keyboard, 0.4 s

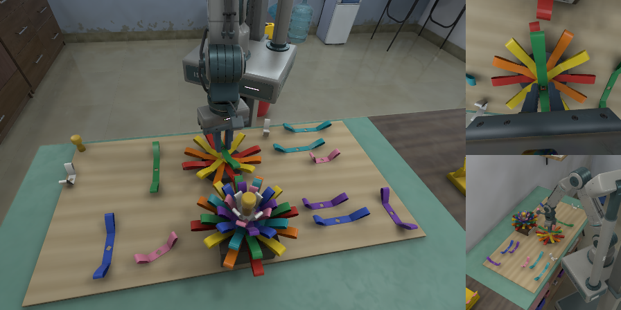R -8 451 445, 0 100 0, -92 0 -40, 17. Base. Camera 545, 3 74 68, 100 -4 0

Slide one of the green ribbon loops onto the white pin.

> d1 f24 x4
